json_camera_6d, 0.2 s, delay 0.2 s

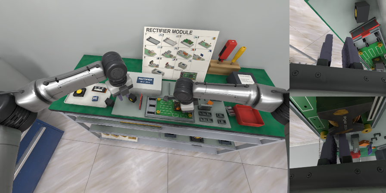R 232 64 586, 42 54 73, 13 -83 54, 9. L -103 -8 526, 0 55 84, 82 -49 32, 21. Camera 586, 0 -55 -84
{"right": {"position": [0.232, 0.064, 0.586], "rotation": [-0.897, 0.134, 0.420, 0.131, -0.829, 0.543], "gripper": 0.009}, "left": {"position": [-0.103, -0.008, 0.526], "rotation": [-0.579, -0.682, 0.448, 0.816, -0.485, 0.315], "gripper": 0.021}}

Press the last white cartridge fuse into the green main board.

{"right": {"position": [0.231, 0.068, 0.592], "rotation": [-0.897, 0.134, 0.420, 0.130, -0.829, 0.543], "gripper": 0.000}, "left": {"position": [-0.103, -0.007, 0.526], "rotation": [-0.579, -0.682, 0.447, 0.816, -0.485, 0.316], "gripper": 0.021}}
